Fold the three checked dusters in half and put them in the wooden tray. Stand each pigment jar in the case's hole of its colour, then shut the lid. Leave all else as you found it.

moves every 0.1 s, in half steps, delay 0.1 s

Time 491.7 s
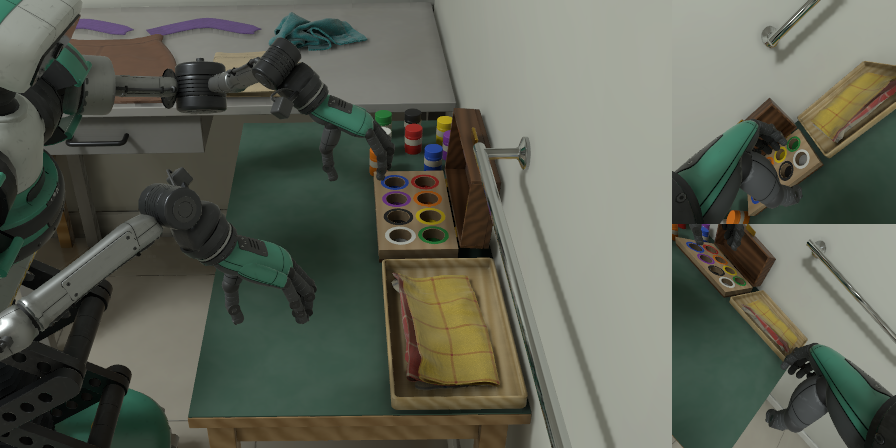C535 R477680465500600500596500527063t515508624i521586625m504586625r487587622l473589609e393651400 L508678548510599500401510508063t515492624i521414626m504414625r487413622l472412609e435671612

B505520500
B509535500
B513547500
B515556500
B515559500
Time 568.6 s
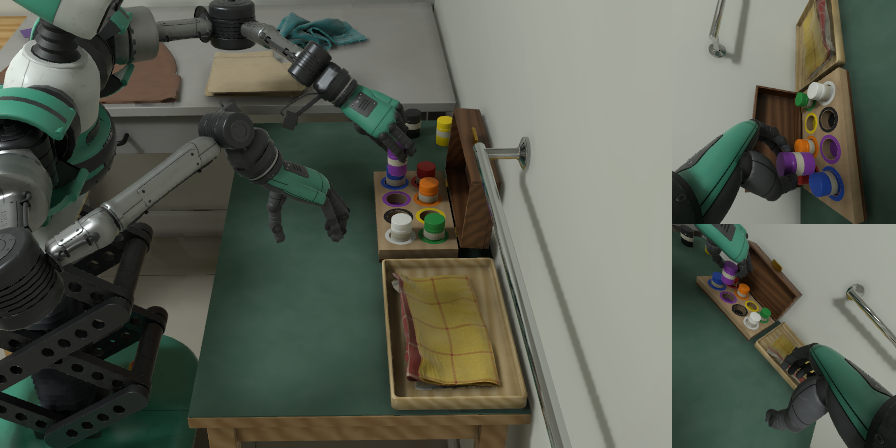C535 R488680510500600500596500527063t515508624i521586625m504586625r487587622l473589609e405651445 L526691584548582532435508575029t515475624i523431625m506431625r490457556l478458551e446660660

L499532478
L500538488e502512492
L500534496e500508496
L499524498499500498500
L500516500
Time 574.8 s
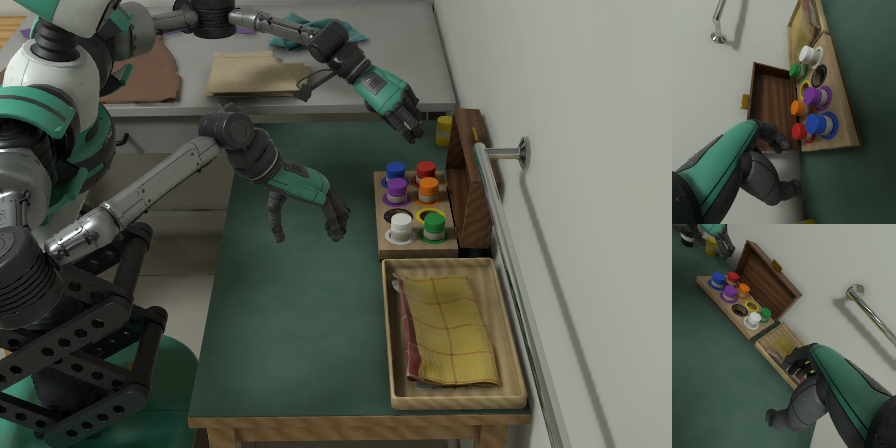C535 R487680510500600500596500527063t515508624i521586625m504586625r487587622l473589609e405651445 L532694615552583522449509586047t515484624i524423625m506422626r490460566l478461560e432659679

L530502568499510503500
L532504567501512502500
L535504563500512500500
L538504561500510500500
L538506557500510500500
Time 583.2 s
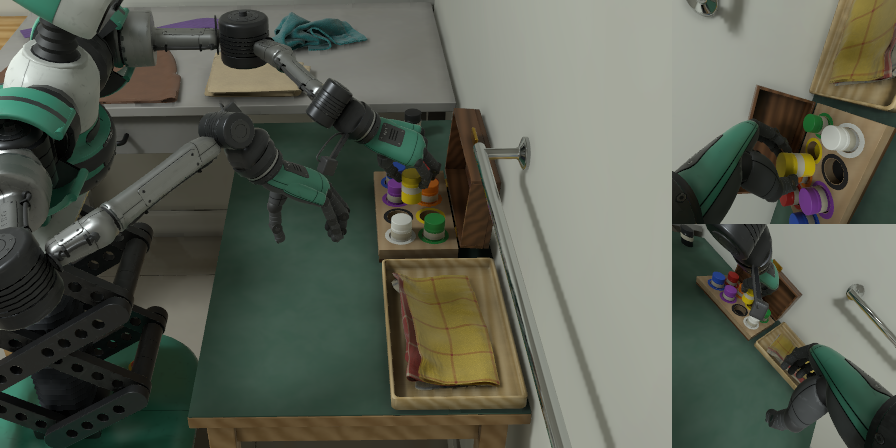C535 R488680510500600500596500527063t515508624i521586625m504586625r487587622l473589609e405651445 L535695567523586545406508534029t515477624i524433625m506432625r490457556l478458551e455655625

L530516499501498497500t500482496m500509497
L519516501
L512514500
L505512501
hold
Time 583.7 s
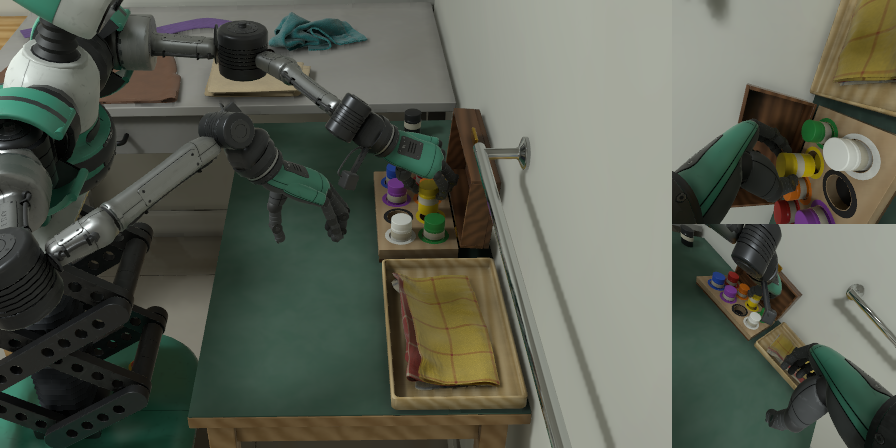C535 R488680510500600500596500527063t515508624i521586625m504586625r487587622l473589609e405651445 L541700567523586545406508532029t515477624i524433625m506432625r490457556l478458551e455657620

L500502500
hold
hold
hold
L501500497
L502502496
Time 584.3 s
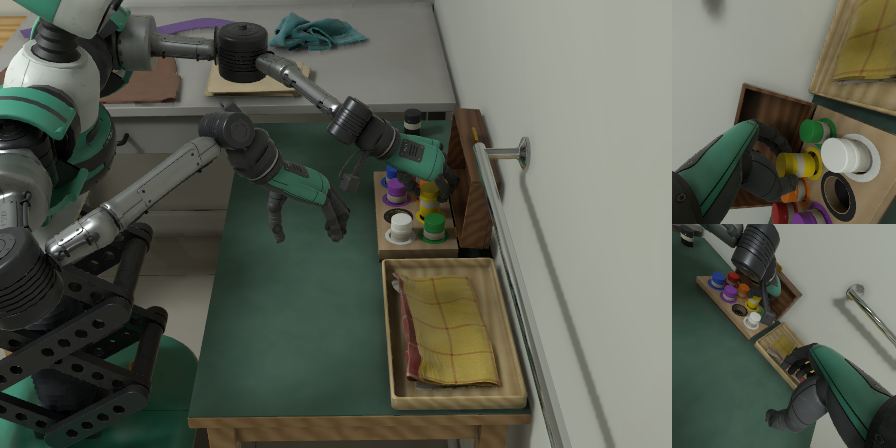C535 R488680510500600500596500527063t515508624i521586625m504586625r487587622l473589609e405651445 L541701567524586545406509533029t515477624i524433625m506432625r490457556l478458551e455657620

L502506496
L502510499
L500510500
L498510501
L498512501
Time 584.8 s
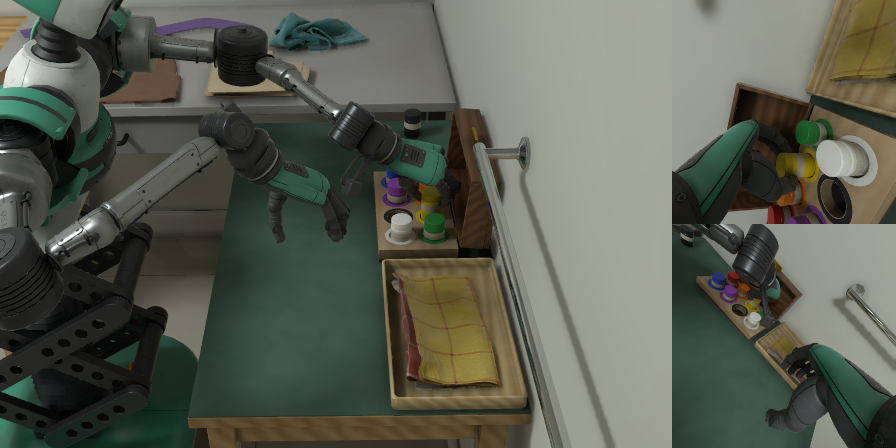C535 R488680510500600500596500527063t515508624i521586625m504586625r487587622l473589609e405651445 L541703566524586545406509533029t515477624i524433625m506432625r490457556l478458551e455658619

L498516501
L499514498
L499510498
L500504500
L501502502
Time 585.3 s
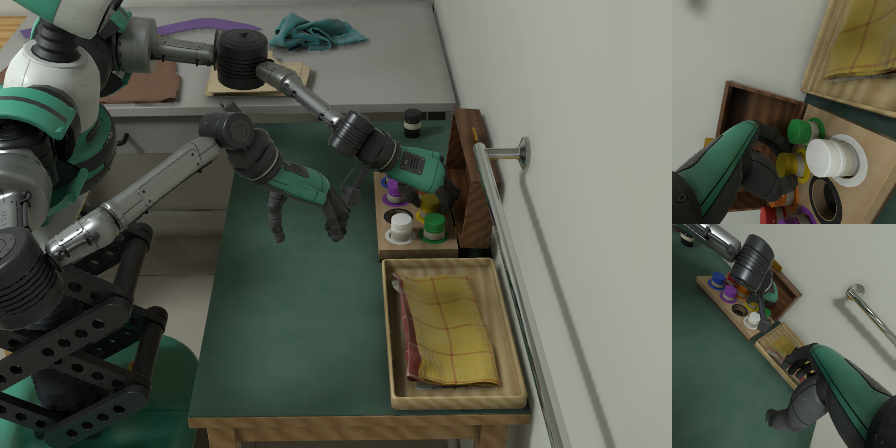C535 R488680510500600500596500527063t515508624i521586625m504586625r487587622l473589609e405651445 L541707566524586545406509533029t515477624i524433625m506432625r490457556l478458551e454660619

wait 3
Lt501491498i500504499m500504498
Lt501500500i500501500m500501500
Lt500501500i500499500m500499500
Lt500501500i500498500m500498500
Li500499500m500499500
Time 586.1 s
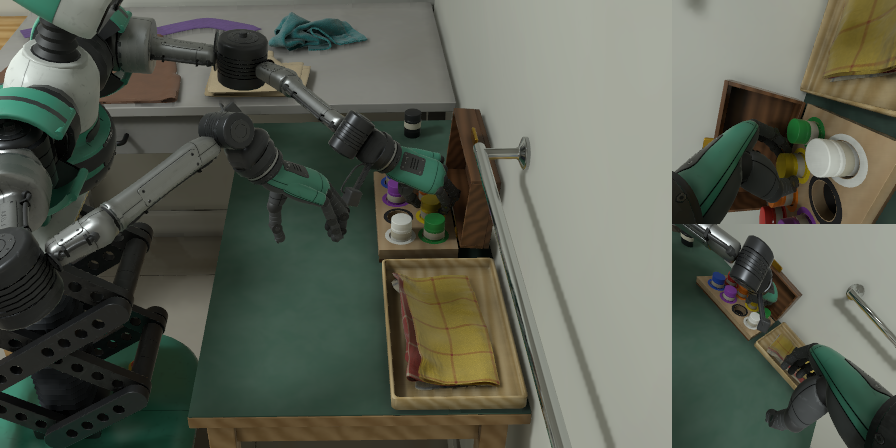C535 R488680510500600500596500527063t515508624i521586625m504586625r487587622l473589609e405651445 L542707566524586545406509533034t515479625i524432625m506430626r490457556l478458551e454660619

Lt500501500i500499500m500499500
Lt500503500i500497500m500497500
hold
Lt500501500i500497500m500497500r500500501l500500501
Lt500499500i500498500r500500503l500502504
Lt500501500i500495500m500496500r500501503l500501503
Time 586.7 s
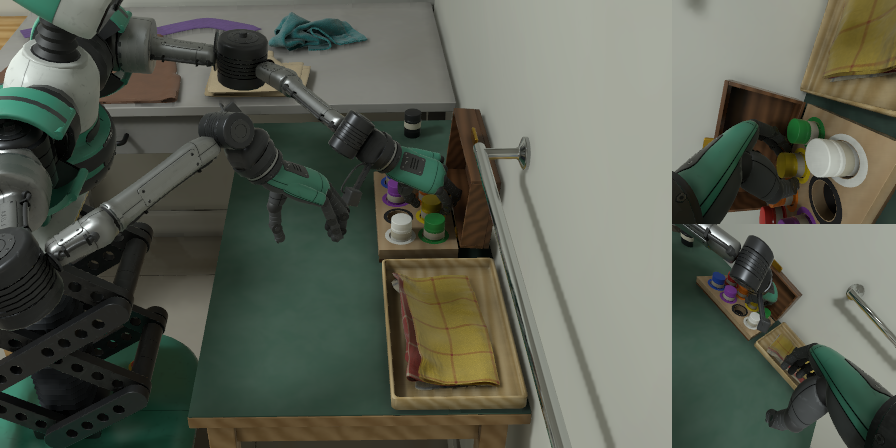C535 R487680510500600500596500527063t515508624i521586625m504586625r487587622l473589609e405651445 L542707566524586545406509533039t515482625i524428625m506427626r490457556l478458551e454660619

Lr500502507l500501504
Lr500501504
Lr500500504l501502504
Lr500500502
Lr500500502l501501503
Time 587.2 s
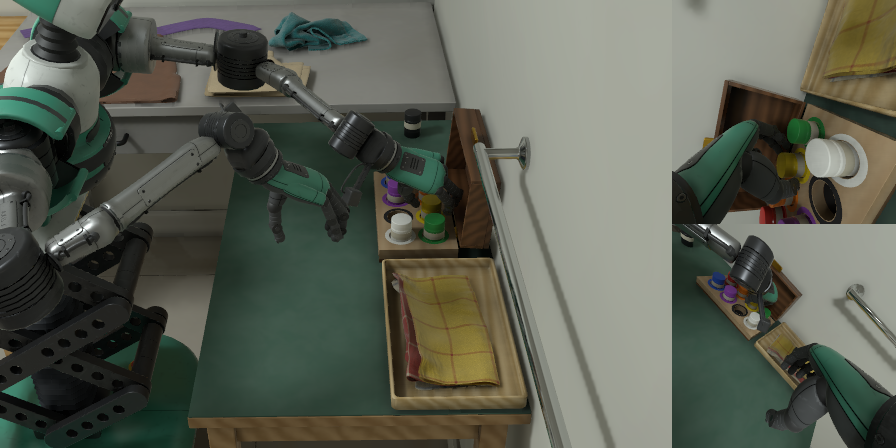C535 R488680510500600500596500527063t515508624i521586625m504586625r487587622l473589609e405651445 L542707566524586545406509533044t515483625i524424625m506423626r490459564l479461558e454660619

L498496501r500500502
L498490501r500500502
L500482500r500501501l500500501
L499476498e500482500
L499478498
hold
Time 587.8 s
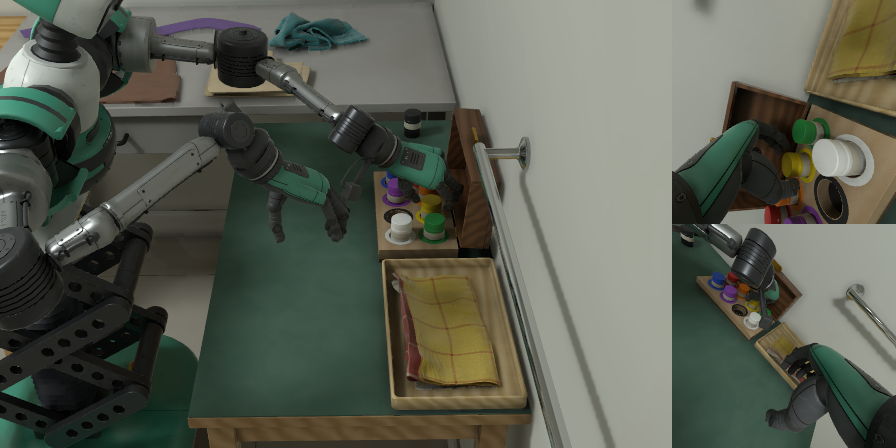C535 R488680510500600500596500527063t515508624i521586625m504586625r487587622l473589609e404650445 L541703566524586545406509533044t515483625i524424625m506423626r490460566l479461560e455657619

hold
hold
hold
L498492501
L496486500
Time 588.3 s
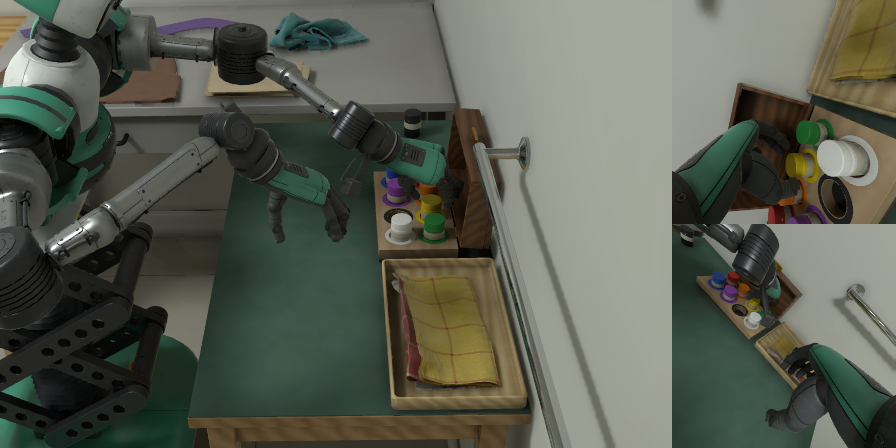C535 R488680510500600500596500527063t515508624i521586625m504586625r487587622l473589609e404651445 L541702566524586545406509533044t515483625i524424625m506423626r490460566l479461560e455657619

L494476501
L491472505t500501500i500499500
L486474515498500501500
L480482525495504503500m500499500
L472486544491508505500
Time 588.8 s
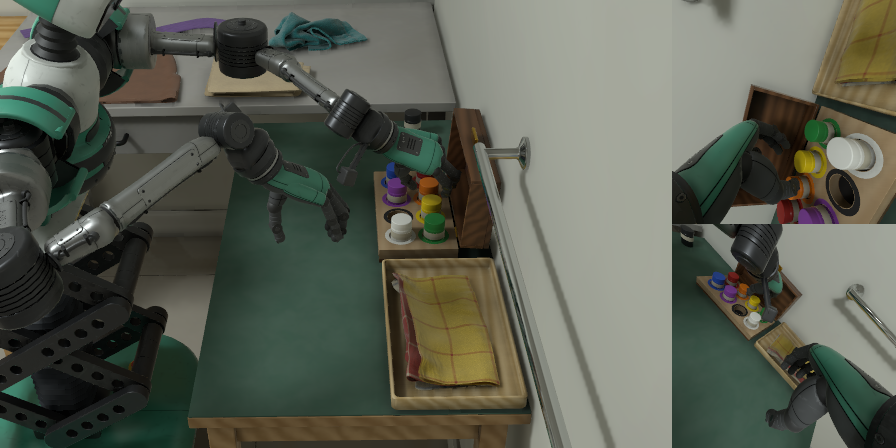C535 R488680510500600500596500527063t515508624i521586625m504586625r487587622l473589609e404651445 L539696568524587544406509533045t515483625i524423625m506423626r490460566l479461560e455655626

L469488562490510506500t500501500i500499500
L470490575487512510500e484500607
L476494581485514511500e476500606
L485496581485512511500
L494498577487510510500t500501500m500499500
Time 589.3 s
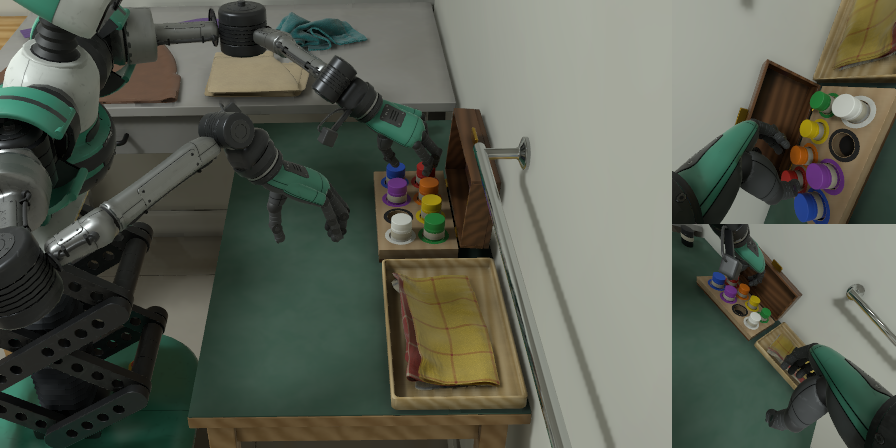C535 R487680510500600500596500527063t515508624i521586625m504586625r487587622l473589609e405651445 L532694585522592532410507542047t515484625i524422625m506422626r490460566l479461560e450656651

L501498573489510509500
L504500574490510506500
L503500577490508506500
L503502577489508509500e467500551
L506500578489508509500
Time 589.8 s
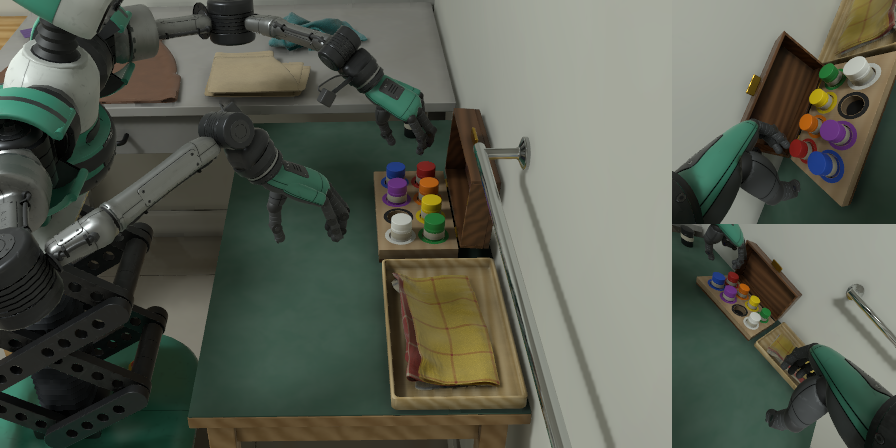C535 R488680510500600500596500527063t515508624i521586625m504586625r487587622l473589609e405651445 L531694604519596521413506549048t515485625i524422625m506421626r490460566l479461560e442658667

L506498578489508509500i500499500
L506500578491508508500
L507502579491508508500
L507502579490508506500
L509502578490508506500t500501500m500499500
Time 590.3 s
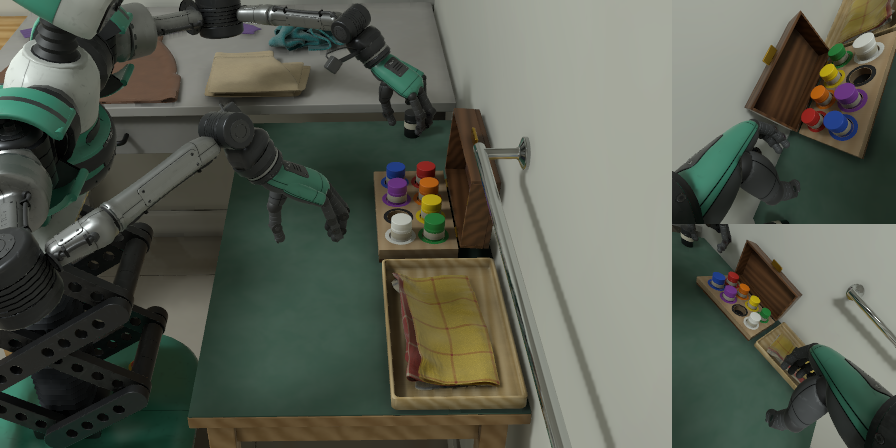C535 R487680510500600500596500527063t515508624i521586625m504586625r487587622l473589609e405651445 L533695624513599510417505555049t515485625i524421625m506421626r490460566l479461560e435659675

L509504576491508508500
L508504574492506507500e492498507
L508504569492506507500e498494504
L509504567494506506500
L511512558494506506500
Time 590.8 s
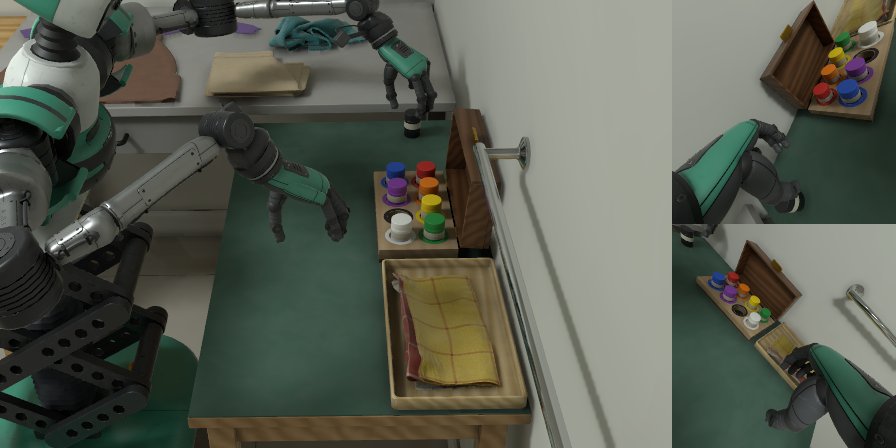C535 R488680510500600500596500527063t515508624i521586625m504586625r487587622l473589609e404651445 L534695642508600502420505559050t515486625i524421625m506421626r490460566l479461560e433659677

L515514549495506503500
L514518540497504502500
L510514533497502502500
L507510524
L506506515499502503500
